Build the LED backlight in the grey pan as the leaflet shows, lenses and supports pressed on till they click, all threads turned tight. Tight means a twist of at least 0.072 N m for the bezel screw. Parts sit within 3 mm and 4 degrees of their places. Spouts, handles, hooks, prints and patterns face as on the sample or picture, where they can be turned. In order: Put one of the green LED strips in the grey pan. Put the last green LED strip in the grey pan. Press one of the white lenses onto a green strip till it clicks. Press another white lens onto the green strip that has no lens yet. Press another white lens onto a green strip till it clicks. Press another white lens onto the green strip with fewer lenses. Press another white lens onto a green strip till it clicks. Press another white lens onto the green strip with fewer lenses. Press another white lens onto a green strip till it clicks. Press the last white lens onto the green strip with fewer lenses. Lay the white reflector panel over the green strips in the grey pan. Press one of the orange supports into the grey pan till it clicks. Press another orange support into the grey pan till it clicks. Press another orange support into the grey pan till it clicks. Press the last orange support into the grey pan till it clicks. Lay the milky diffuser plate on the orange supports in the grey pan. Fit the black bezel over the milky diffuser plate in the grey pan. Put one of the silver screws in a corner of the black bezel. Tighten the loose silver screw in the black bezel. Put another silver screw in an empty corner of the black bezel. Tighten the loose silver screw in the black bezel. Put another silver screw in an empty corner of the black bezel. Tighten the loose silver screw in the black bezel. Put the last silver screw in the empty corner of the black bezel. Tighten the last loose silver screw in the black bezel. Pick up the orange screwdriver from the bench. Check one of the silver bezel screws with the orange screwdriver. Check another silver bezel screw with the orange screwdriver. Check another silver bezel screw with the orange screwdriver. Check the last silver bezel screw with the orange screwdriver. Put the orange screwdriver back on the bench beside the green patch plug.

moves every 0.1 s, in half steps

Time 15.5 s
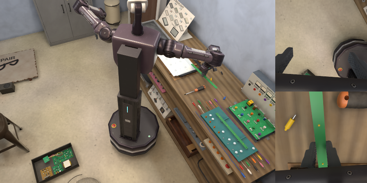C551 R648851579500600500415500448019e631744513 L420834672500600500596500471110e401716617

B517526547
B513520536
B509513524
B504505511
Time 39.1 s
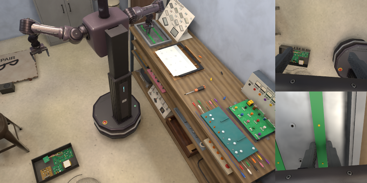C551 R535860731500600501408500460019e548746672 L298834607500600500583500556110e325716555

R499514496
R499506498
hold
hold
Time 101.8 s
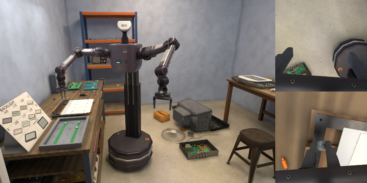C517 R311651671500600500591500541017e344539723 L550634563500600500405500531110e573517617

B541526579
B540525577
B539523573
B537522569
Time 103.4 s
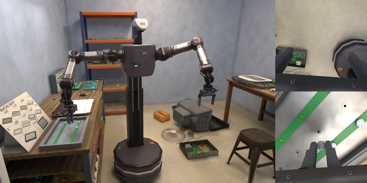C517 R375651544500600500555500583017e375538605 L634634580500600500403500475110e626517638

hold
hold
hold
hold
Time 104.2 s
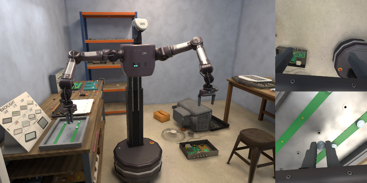C517 R373651544500600500556500583017e375539605 L634634580500600500403500475110e625517638

R442504498500518500500
R432506498500522500500
R444512499500516500500
R467514501
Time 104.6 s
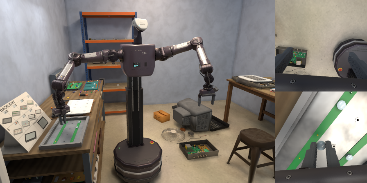C517 R360653543501600500567499575017e375544604 L634634580500600500403500475110e625517638

R487510501499502502500
hold
hold
hold
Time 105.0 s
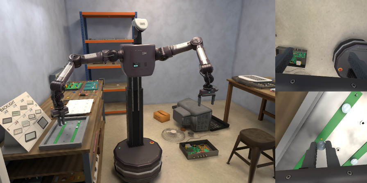C517 R359655543500600500567500574017e376545604 L634634580500600500403500475110e625517638

hold
hold
R499516504
R501532506
R502530504
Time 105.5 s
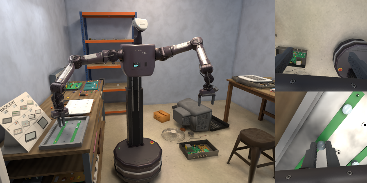C517 R359658543500600500567500574017e376548604 L634634580500600500403500475110e625517638

R500520503
R502514501
R502510501
R500512503
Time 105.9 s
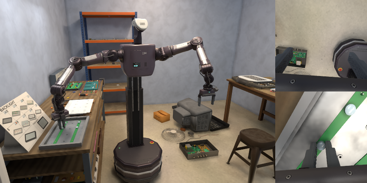C517 R359661543500600500567500574017e377551603 L634634580500600500403500475110e625517638

R500516503
hold
hold
hold
R500506503
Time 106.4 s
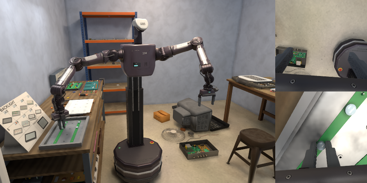C517 R359662543500600500567501574017e377552603 L635635580500600500403500475110e625517638

R500500503500500500510
R500498503
hold
hold
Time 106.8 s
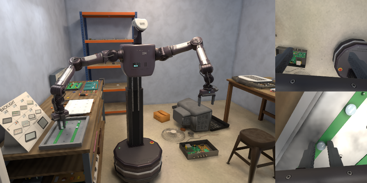C517 R358662543500600500567500574027e377551603 L634634580500600500403500475110e625517638

R502496504
R502486504
R500472503
R502460504
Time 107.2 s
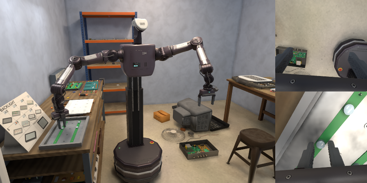C517 R359659543500600500567500574027e376548604 L634634580500600500403500475110e625517638

R505456511500502500500
R506468516500506500500
R508486520500508500500
R507498515
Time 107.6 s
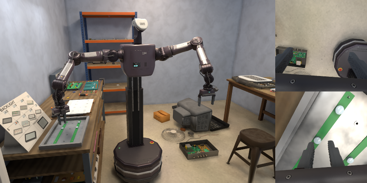C517 R360653546499600500570501571027e375540605 L634634580500600500403500475110e625517638

hold
R502498501
hold
hold
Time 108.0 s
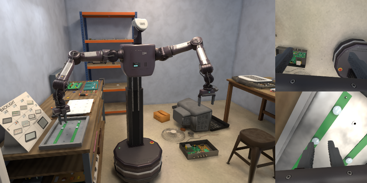C517 R360653546500600500570500571027e375539605 L634634580500600500403500475110e625517638

B497499496
B491497488
B483495479
B477494470
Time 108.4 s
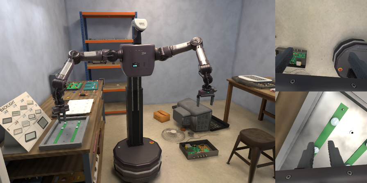C517 R355653553499600500573500569027e371539613 L630635578500600501402500479110e623517637

B471492462
B465491455
B459490449
B455489442
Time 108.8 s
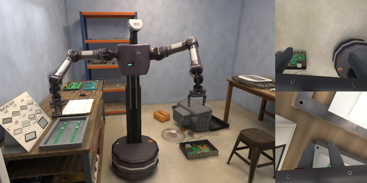C517 R335653588500600500581500558027e359539644 L611634575500600500400500492110e612517635

B451488436
B447487431
B443487427
B441487424
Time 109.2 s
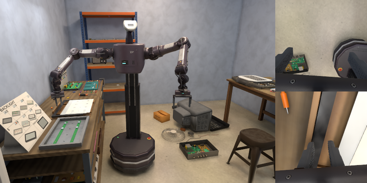C517 R313653645500600500592500540027e349539695 L580634575500600500401500513110e594517633

R504496505500500500500 B439486422
B437486420
B437486419
B437486419
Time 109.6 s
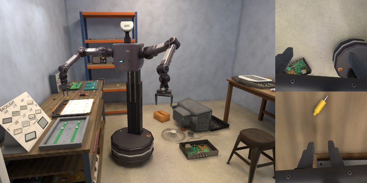C517 R304653716500600500599500517027e351539755 L546634583500600500407500537110e573517635

B438486420
B440487423
B443487426
B446487429
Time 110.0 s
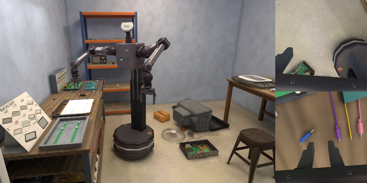C517 R312653785500600500600500493027e367539812 L516634599500600500418500558110e554517643

B449488434
B453489440
R503498500 B458490446
B464491453
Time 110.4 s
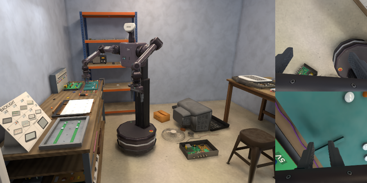C517 R330653837500600500597500474027e389539853 L495634616500600500431500572110e541517651

B469492460
B476493468
B482495476
B488497485
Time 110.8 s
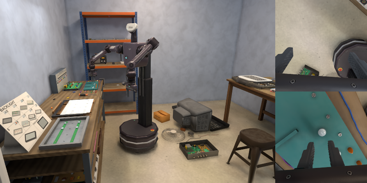C517 R344653864500600500593500464027e404540874 L485634626500600500439500579110e534517657

B495498493
hold
hold
hold
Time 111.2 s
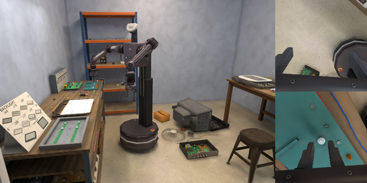C517 R345653866500600500593500463027e406540876 L483635627500600500440500580110e533517658

hold
hold
hold
hold
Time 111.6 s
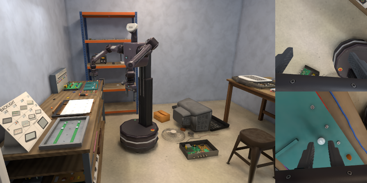C517 R346653867500600500593500463027e406539876 L484634627500600500440500580110e534517658

hold
hold
R502516497
R501534496
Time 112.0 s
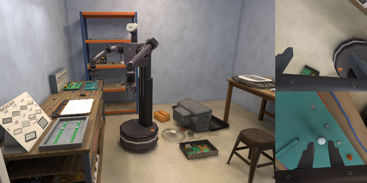C517 R345654867500600500593500463027e406541876 L483634627500600500440500580110e533517658

R502536497
R503528500
R503514500
R503502500
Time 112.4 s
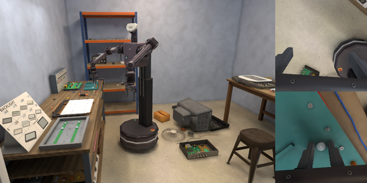C517 R345661866500600500593500463027e405547875 L483634627500600500440500580110e534517658

hold
R503498500500500500482
hold
hold
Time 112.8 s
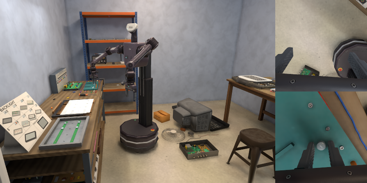C517 R345661866500600500593500463027e405547875 L483634627500600500440500580110e534517658

hold
hold
hold
R504494501
R504478501
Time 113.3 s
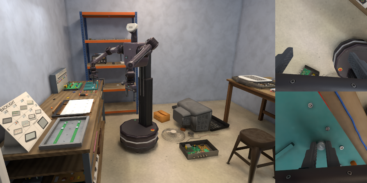C517 R345661866500600500593500463017e405547875 L483634627500600500440500580110e534517658

R502460501500498500500
R493456507500490500500
R486466512500480500500
R486482512500480500500
